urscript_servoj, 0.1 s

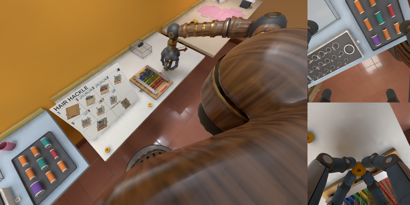R joints 76 90 -109 103 86 -71 -87, 596 -525 87, 0 -1 -100, -42 91 -1, 23, tips 0 -21 178, 21 0 178, 0 22 178, -21 0 178. L joints 104 91 -76 118 97 -101 135, 413 620 336, 0 0 -100, 50 -87 0, 195, tips 0 110 179, 110 0 179, 0 -110 179, -110 0 179. Torso joints 339. Base. Camera 89 -37 765, 40 -27 -88, -56 -83 0
servoj([1.3274, 1.5747, -1.9015, 1.7908, 1.4923, -1.2440, -1.5229]) # right
rq_move(225) # right
set_thumb([0.000, -0.021, 0.178]) # right
set_index([0.021, 0.000, 0.178]) # right
set_middle([0.000, 0.022, 0.178]) # right
set_ring([-0.021, 0.000, 0.178]) # right
servoj([1.8207, 1.5812, -1.3322, 2.0649, 1.6966, -1.7709, 2.3517]) # left
rq_move(0) # left
set_thumb([0.000, 0.110, 0.179]) # left
set_index([0.110, 0.000, 0.179]) # left
set_middle([0.000, -0.110, 0.179]) # left
set_ring([-0.110, 0.000, 0.179]) # left
set_torso([0.339])
set_base([0.000, 0.000, 0.0000])

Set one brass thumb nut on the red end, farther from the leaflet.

servoj([1.3848, 1.5857, -1.9144, 1.9193, 1.4685, -1.2372, -1.3729]) # right
rq_move(245) # right
set_thumb([0.000, -0.006, 0.170]) # right
set_index([0.001, 0.000, 0.166]) # right
set_middle([0.000, 0.000, 0.166]) # right
set_ring([-0.001, 0.000, 0.167]) # right
servoj([1.8200, 1.5783, -1.3368, 2.0654, 1.6915, -1.7686, 2.3519]) # left
set_torso([0.342])
